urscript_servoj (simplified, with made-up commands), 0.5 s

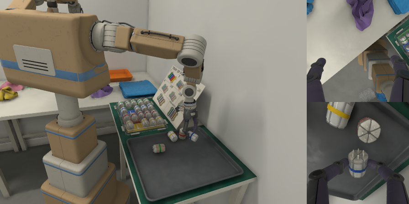R joints 72 91 -114 98 -53 -15 120, 164 -612 68, -8 -18 -98, 91 -41 1, 33, tips 0 -25 146, 0 25 146. L joints 125 24 -111 90 -84 31 -117, 413 229 373, 0 0 -100, 0 -100 0, 126, tips 0 75 146, 0 -74 147. Torso joints 610. Base. Camera -632 -662 634, 85 28 -45, 34 -94 5
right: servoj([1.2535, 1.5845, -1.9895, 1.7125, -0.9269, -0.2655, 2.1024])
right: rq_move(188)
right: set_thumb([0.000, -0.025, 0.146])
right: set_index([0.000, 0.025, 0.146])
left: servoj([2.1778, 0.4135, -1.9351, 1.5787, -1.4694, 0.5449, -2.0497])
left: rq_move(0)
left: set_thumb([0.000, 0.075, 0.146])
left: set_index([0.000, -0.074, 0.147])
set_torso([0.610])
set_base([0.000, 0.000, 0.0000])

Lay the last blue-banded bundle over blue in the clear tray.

right: servoj([1.3193, 1.7174, -2.0546, 1.7747, -0.7530, -0.2606, 1.0734])
right: rq_move(218)
right: set_thumb([0.000, -0.013, 0.142])
right: set_index([0.000, 0.008, 0.141])
left: servoj([2.1779, 0.4123, -1.9358, 1.5761, -1.4695, 0.5455, -2.0513])
set_base([0.000, 0.000, 0.0005])
